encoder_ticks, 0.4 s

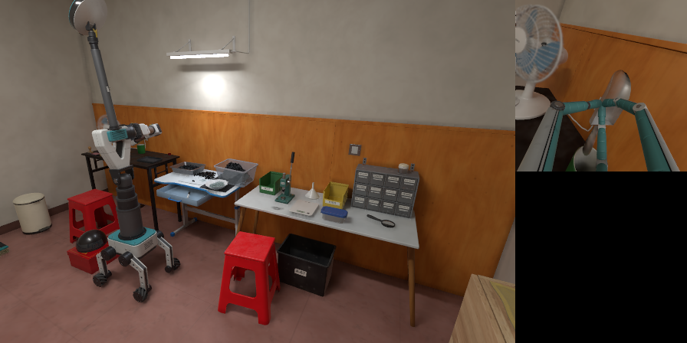R joints 78 73 -95 73 -14 -57 -149, 708 -825 442, 57 -82 -2, -82 -57 -6, 0, tips 0 -5 197, 4 3 199, -3 3 199. Torso joints 259. Base. Camera -1522 1281 933, 34 -88 -32, -93 -37 1
2934,2884,972,2876,1891,1394,354,0,0,-5,197,4,3,199,-3,3,199,259,0,0,2048

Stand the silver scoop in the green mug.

2942,2888,936,2878,1884,1390,351,61,0,25,182,-37,-21,171,37,-22,171,259,0,0,2048
